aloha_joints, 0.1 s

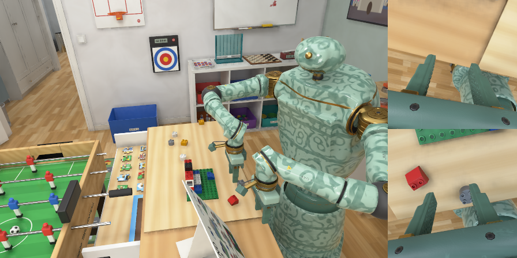R joints 102 18 -93 100 -126 104 -110, 483 -26 89, 0 1 -100, -34 -94 -1, 48. L joints 91 42 -75 104 123 -121 83, 527 201 111, 0 0 -100, -30 -95 0, 48. Torso joints 199. Base. Camera 974 661 780, -37 -79 -49, -89 45 -4
[1.596, 0.741, -1.311, 1.809, 2.149, -2.109, 1.456, 0.43, 1.780, 0.310, -1.630, 1.753, -2.203, 1.812, -1.913, 0.43, 0.199, 0.000, 0.000, 0.000]

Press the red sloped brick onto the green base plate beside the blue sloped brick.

[1.626, 0.666, -1.350, 1.796, 2.147, -2.091, 1.566, 0.43, 1.798, 0.465, -1.636, 1.822, -2.187, 1.805, -1.928, 0.43, 0.199, 0.000, 0.000, 0.000]
